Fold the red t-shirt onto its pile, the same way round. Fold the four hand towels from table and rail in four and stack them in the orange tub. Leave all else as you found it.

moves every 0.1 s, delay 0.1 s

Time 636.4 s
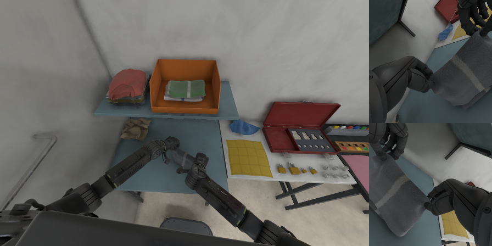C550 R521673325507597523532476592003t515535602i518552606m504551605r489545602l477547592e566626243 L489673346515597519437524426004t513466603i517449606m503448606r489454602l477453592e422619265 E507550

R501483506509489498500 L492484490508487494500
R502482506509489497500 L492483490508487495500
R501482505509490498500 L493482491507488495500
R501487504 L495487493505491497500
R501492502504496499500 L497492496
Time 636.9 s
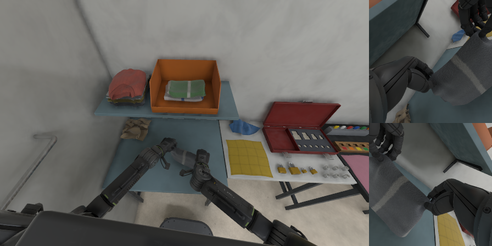C550 R521665329506593537516463591003t515536602i518552606m503550605r489545602l477547592e574624243 L486665342518593532454537419004t513465603i519450605m504448606r489455603l477454592e426624248 E507550

hold
hold
hold
hold
hold
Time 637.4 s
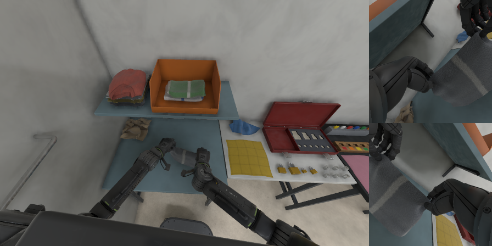C550 R521664329506592539513461591003t515536602i518552606m503550605r489545602l477547592e574624243 L485664342518592534457539418004t513465603i519450605m504448606r489455603l477454592e427624246 E507550

hold
hold
hold
hold
R500492502503496501500e508496504 L498492498503496499500
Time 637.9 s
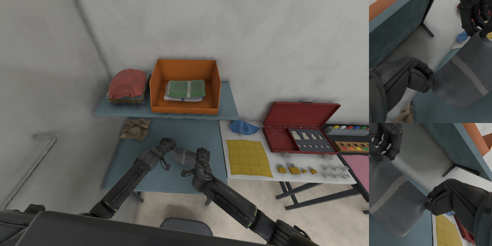C550 R521664330506592539513461591003t515536602i518552606m503550605r489545602l477547592e574624243 L485664342518592534457539418004t513465603i519450605m504448606r489455603l477454592e427624246 E507550

R500485504505493501500e513495505 L497485496506493498500
R500479507508491500500e516493506 L496479494508490497500
R500477507509491500500 L495477493509488497500
R499475508509490500500 L495475493509488497500
R499474510509490500500l500499500 L495475494509487497500
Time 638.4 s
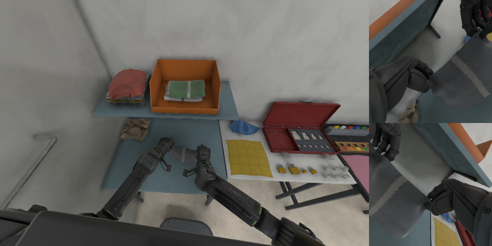C550 R521659332502589545506455589003t515536602i518552606m503550605r489545602l477547592e579623244 L484659341517589542465545418004t513465603i519450605m504448606r489455603l477454592e432626239 E507550

R499473511510490500500 L495474494509487497500
R499473511509491500500 L496474495509487497500
R499476509508492500500 L496476496508489498500t502488495
R499480507507493500500 L497481496506492498500
R499487504 L498488497504495499500
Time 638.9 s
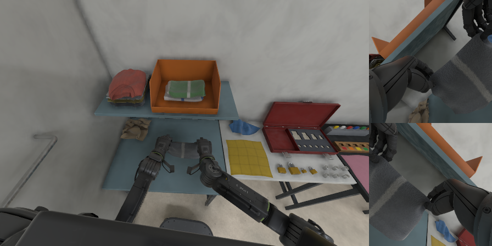C550 R520649337496583556495444583003t515536602i518552606m503550605r489545602l477546592e584620247 L482649340512583555481556419004t512465603i519450605m504448606r489455603l477454592e446627227 E507550

hold
L499497499
Lm500507497
hold
hold
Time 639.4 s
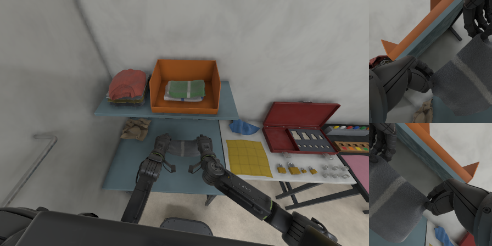C550 R520646338493581558492441580002t515536602i518552606m503550605r489545602l477546592e585619247 L482646339511581558485559421004t512465603i519450605m503448606r489455603l477454592e450626225 E507550

hold
hold
L499500499
hold
hold
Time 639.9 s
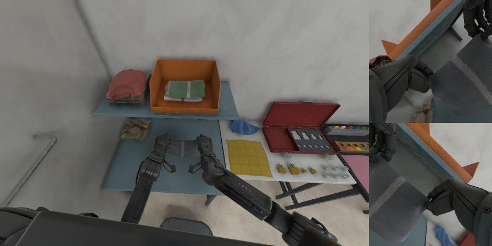C550 R520646338493581558492441580002t515536602i518552606m503550605r489545602l477546592e585619247 L482646339511581558485559421004t512465603i519450605m503448606r489455603l477454592e450626225 E507550

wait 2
R500491500501500500500 L499491500501499500500
R500481501503500500500e504497506 L499481501503499500500
R500468502505500500500e506495508 L499468502504499499500e494501504
R500458503506500500500e506495510 L500458503506500499500e486502509
R499451503507501500500e505494511 L499451504507500499500e478502515
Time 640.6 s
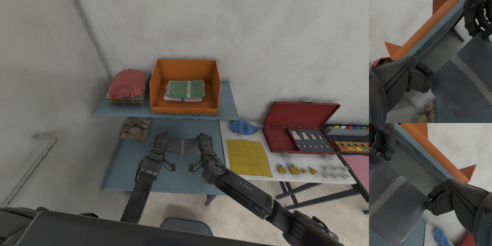C550 R520639339493579561492439579002t515536602i518552606m503550605r489545602l477546592e587618249 L481639340510579560486561422004t512465603i519450605m503448606r489455603l477454592e448627226 E507550

R499449504507501500500 L499448504507500499500e474502520
R499447505507501500500 L499447505507499498500e472501525
R500447505507500500500 L500447505507499498500e471500529
R500447505508500500500 L500447505508500498500e474499531
R500447505508500501500 L500447505508500498500e482499531
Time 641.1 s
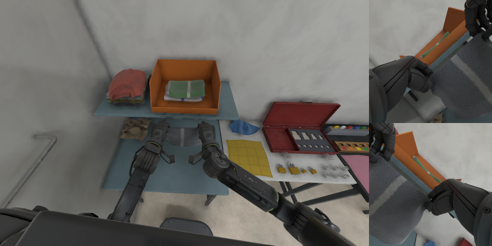C550 R520621341494574567493432573002t515536602i518552606m503550605r489545602l477546592e588616254 L482621342511574567488568427003t512465602i519450605m503448606r489455603l477454592e440627233 E507550

R500446506508501501500 L500446506508500499500
R500445506507501501500 L500445506507500499500
R501444506507500500500 L500443506507500499500
R501442506507500500500t499511496 L501442506507499499500e500496541
R501441507507500501500 L501441506507499499500e501494545
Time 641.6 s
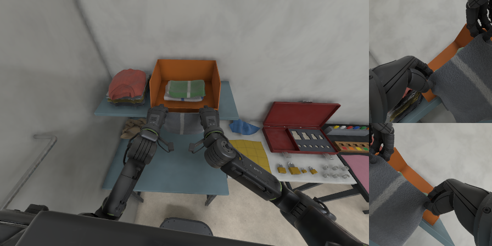C550 R520599344494567574494426566002t515536602i518552606m503550605r489545602l477546592e587613261 L482599345512567574489575434003t512465602i519450605m503448606r489455603l477454592e436627246 E507550

R501442507507500501500 L501442507507499499500
R500445508507500501500i499488496m500495498e495483529 L501445508507500499500
R501451509507501500500e496483527 L501451509507500499500
R501465506 L500465506505500499500
R500481503503500500500r500499500
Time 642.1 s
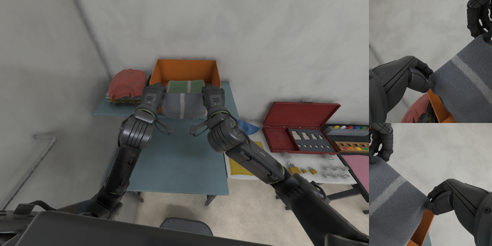C550 R520577348493560580495420559002t515536603i518552606m503550605r489545602l477546592e585607272 L482577349512559579490580441003t512465602i519450605m503448606r489455603l477454592e438624263 E507550

Rt500511495m501495498
hold
R500498498
hold
hold
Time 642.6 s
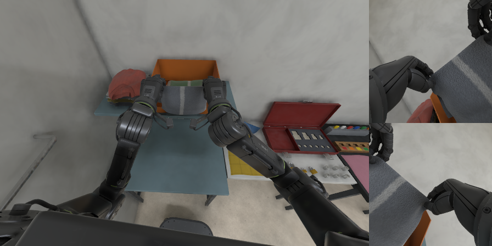C550 R520572349493558581495418558002t515536602i518552606m503550605r489544602l477546592e585605275 L482572350513558581491582443003t512464602i519450605m503448606r489455603l477454592e439623267 E507550

hold
hold
hold
hold
hold
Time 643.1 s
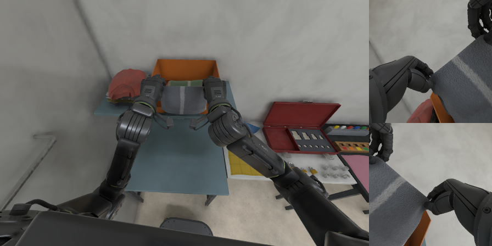C550 R520572349493558581495418557002t515536602i518552606m503550605r489544602l477546592e585605275 L482572350513558581491582443003t512464602i519450605m503448606r489455603l477454592e439623267 E507550

R502490505501500501500 L501490506501500500500
R503482512502500501500 L502482513
R503476523 L503476524501501499500
R503475533 L503474533
R503475543499500500500 L502475543500500500500
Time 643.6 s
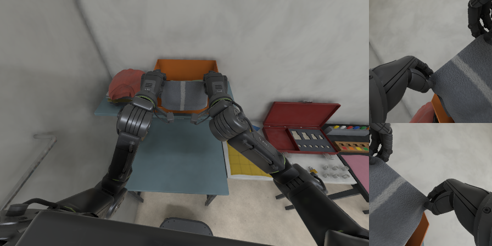C550 R521568352493557582495418557002t515536602i518552606m503550605r489544602l477546592e584603278 L483568354513557581491582444003t512464602i519450605m503448606r489455603l477454592e440621273 E507550

R503477550e491473527 L502477550499500500500e501471545
R503480554e490472527 L502481554e499469543
R503484556499500500500e489473525 L502484556499500500500e499469540
R503489555498500500500e487475523 L502489555498500500500e498469535
R502493554498500500500e485476521 L502493554498500500500e501470531
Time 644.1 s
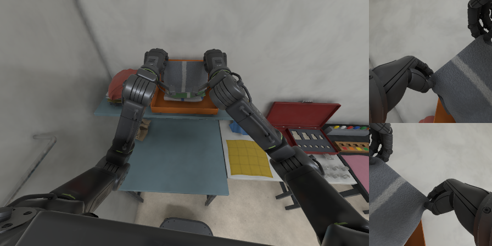C550 R522560372493558581495419558002t515536602i518552606m503550605r489544602l477546592e580593287 L484560373513558580491581443003t512464602i519450605m503448606r489455603l477454592e441610289 E507550

R503496552497500500500 L501496552497500500500
R502499551497500500500 L501499552497500500500
R503501551497500500500 L501501552497500501500
R502504550497500500500 L502503550497500501500e505470524
R502505544497500500500l500499500 L502504543e500470522
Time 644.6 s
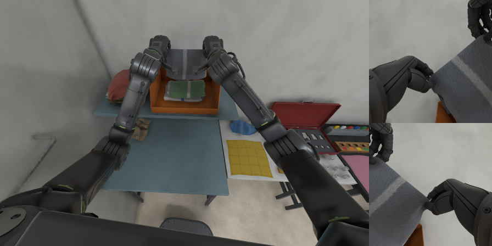C550 R523559396494562578495421562002t515536603i518551606m503550605r489544602l477546592e572582296 L485559397513562577490578439003t512465602i519450605m503448606r489455603l477454592e443597302 E507550

R502505534 L501505534498500500500
R501503521499500500500 L500503521
hold
L500500502
hold
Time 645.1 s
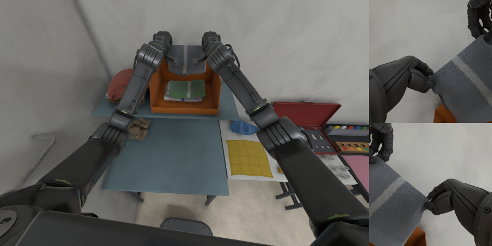C550 R523561407493564577495423564002t515536603i518551606m503550605r489544602l477545592e568577299 L485561408513564576490577437003t512465602i519450605m503448606r489455603l477454592e443591306 E507550

hold
hold
hold
hold
hold
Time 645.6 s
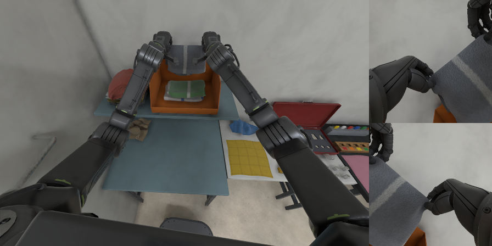C550 R523561407493564577495423564002t515536603i518551606m503550605r489544602l477545592e567577299 L485561409513564576490577437003t512465602i519450605m503448606r489455603l477454592e443591306 E507550

hold
hold
hold
hold
hold
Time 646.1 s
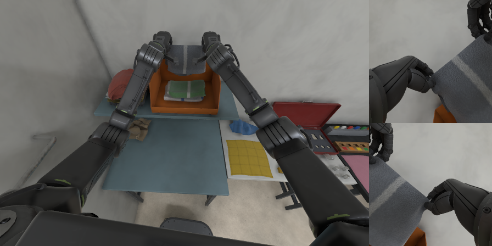C550 R523561407493564577495423564002t515536603i518551606m503550605r489544602l477545592e567577299 L485561409513564576490577437003t512465602i519450605m503448606r489455603l477454592e443591306 E507550

hold
R501499498m500495498
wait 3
R501501502499500500500 L500501502499500500500
R501503506 L501503506
R501506511498500500500 L501506511498500501500
R501510513497500499500 L501509513497500501500
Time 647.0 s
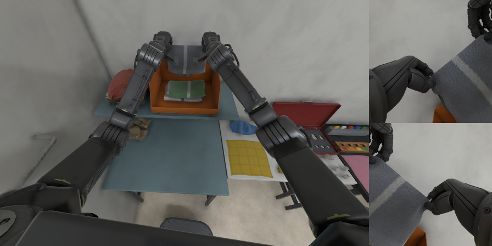C550 R523562409493565576495424565002t515536603i518551606m503549605r489544602l477545592e566576300 L485562411512565575490576436003t512465602i519450605m503448606r489455603l477454592e444590307 E507550

R501513510496500499500 L501512509497500501500
R500515504 L500514504497500501500
R500517498497500500500 L500516498497500501500
R500519494497500500500 L500518495497500501500
R501518491496500500500 L500518492496500501500
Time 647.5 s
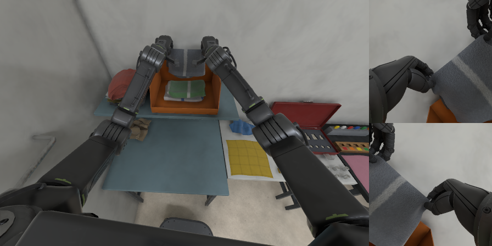C550 R523569411494568573494427568002t515536603i518551606m503549605r489544602l477545592e564576300 L485568413511568572489573433003t512465602i519450605m503448606r489455603l477454592e445590307 E507550

R500516489496500500500 L500517489496500500500
R500515486495500500500 L500514486496500500500
R500513483495500499500t500512495e509507496 L500513483496500501500
R500512481495500499500e511507495 L499512481495500501500
R500511480495500499500 L499512480495500501500
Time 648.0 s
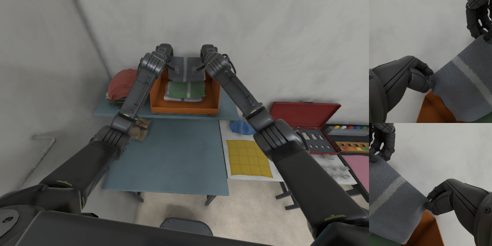C550 R523575406495573568494431573002t515535603i518551606m503549605r489544602l477545592e567580298 L485575408511573568488569428003t512465602i519450605m503448606r489455603l477454592e443594304 E507550

R500511481495500500500i499488496 L499512481495500501500
R500512482495500500500 L499512482495500501500
R500513482496500500500m501495498 L500512482495500501500
R499513482496500500500t500513495 L500512483496500501500
R500513482496500500500 L500513483496500501500
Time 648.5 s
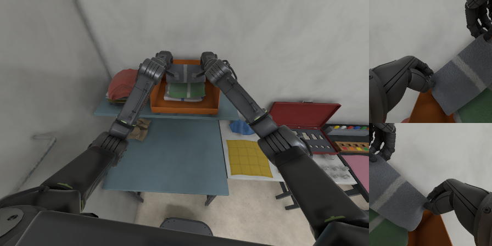C550 R523580400495577564494436576002t515535603i517550606m503549605r489544602l477545592e570583296 L485580402510577563487564424003t512465603i519451605m503448606r489455603l477454592e441597301 E507550

R500513482495500499500m500495498 L499512483496500500500
R500512483496500499500r500499500 L499513482496500500500
R500513483496500499500 L499513482496500500500
R500513483496500500500t500514494 L499513483496500501500
R500513483496500500500l500499500 L500513483496500501500
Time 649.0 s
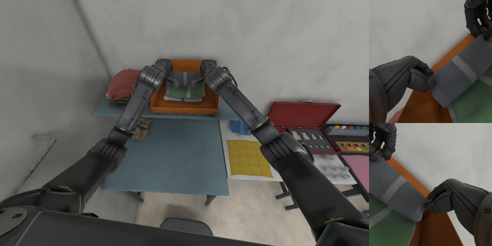C550 R523585394495580560493440580002t515535603i517550606m503549605r489543602l477545592e573587293 L484585395510580559487560421003t512465603i519451605m503448605r489455603l477454592e439602298 E507550

R500514483496500500500 L500514483495500501500
R500513483496500500500 L500513483496500501500e494506493
R499513482496500500500 L499513483496500501500
R499513482496500500500i500488496 L499513483496500501500
R499512482496500499500 L499512482496500500500
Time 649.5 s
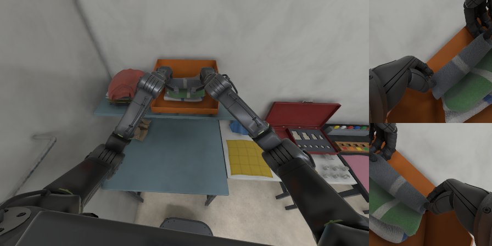C550 R522591386495583555493445583002t515535603i517550606m503548605r489543602l477544592e575592290 L484591388508584554486555418003t512465603i519451605m503449605r489455603l477454592e437605294 E507550

R500512482496500499500e507505494 L499512482496500500500
R500510485 L500510484
R500508487497500500500 L500508487498500501500
hold
R500502495m501495498 L500502495499500500500
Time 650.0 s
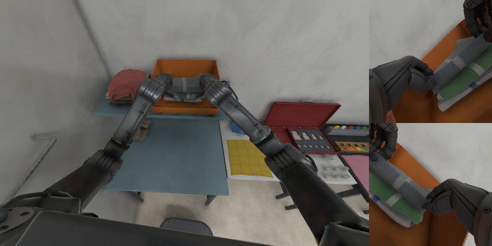C550 R522595381496586552493448585002t515535603i518550606m503548605r489543602l477544592e577594288 L484595383508585551486552416003t512466603i519451605m503449605r489455602l477454592e435608291 E507550

L500501497499500500500
L500500498
hold
hold
hold
